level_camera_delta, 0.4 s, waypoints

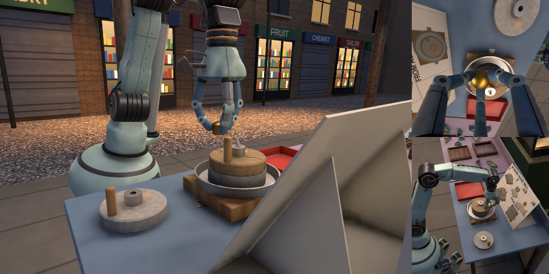R 30 102 506, 1 100 0, -21 0 98, 26, tips 0 -21 146, 19 10 146, -17 11 146. Base. Camera 1118, 0 24 97, 100 -1 0

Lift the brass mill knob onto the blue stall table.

R461523431500533501486t500512495i485491492m514491493 B500500500
